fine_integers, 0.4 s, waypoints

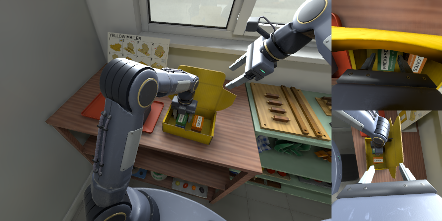R 498 -61 327, 24 46 -85, 97 -2 26, 72. L 500 87 43, 0 1 -100, -1 -100 -1, 64. Base. Head 18 48. Camera 48 25 598, 63 21 -74, 32 -95 0
49775,-6067,32661,-19935,-20862,-7742,7227,50035,8699,4269,-31360,185,-7,6423,0,0,0,3223,8358

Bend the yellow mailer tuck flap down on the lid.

52205,-5123,32571,-19877,-20799,-7889,7227,47584,10232,13598,-31566,3251,-524,6423,-5,2,3,3194,8357
